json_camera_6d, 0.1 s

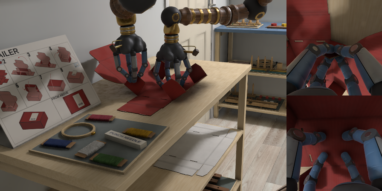R 125 -53 1525, 5 94 33, -97 12 -21, 61, tips 0 -41 179, 41 -2 179, 1 40 179, -39 0 179. L -40 -70 1431, 11 95 29, -97 17 -19, 3, tips 0 11 178, 10 1 178, -2 -12 177, -12 -1 178. Base. Camera 485, -5 -94 -33
{"right": {"position": [0.125, -0.053, 1.525], "rotation": [0.236, 0.310, -0.921, -0.971, 0.120, -0.209], "gripper": 0.061, "thumb": [0.000, -0.041, 0.179], "index": [0.041, -0.002, 0.179], "middle": [0.001, 0.040, 0.179], "ring": [-0.039, 0.000, 0.179]}, "left": {"position": [-0.040, -0.070, 1.431], "rotation": [0.233, 0.260, -0.937, -0.967, 0.168, -0.194], "gripper": 0.003, "thumb": [0.000, 0.011, 0.178], "index": [0.010, 0.001, 0.178], "middle": [-0.002, -0.012, 0.177], "ring": [-0.012, -0.001, 0.178]}, "base": [0.000, 0.000, 0.000]}

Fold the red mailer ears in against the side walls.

{"right": {"position": [0.127, -0.044, 1.530], "rotation": [0.231, 0.315, -0.921, -0.972, 0.121, -0.202], "gripper": 0.068, "thumb": [0.000, -0.041, 0.180], "index": [0.045, -0.002, 0.181], "middle": [-0.002, 0.046, 0.181], "ring": [-0.045, 0.000, 0.181]}, "left": {"position": [-0.023, -0.067, 1.422], "rotation": [0.237, 0.395, -0.888, -0.970, 0.042, -0.240], "gripper": 0.000, "thumb": [0.000, -0.003, 0.170], "index": [-0.010, 0.000, 0.165], "middle": [0.001, 0.005, 0.166], "ring": [0.009, 0.002, 0.165]}, "base": [0.000, 0.000, 0.000]}
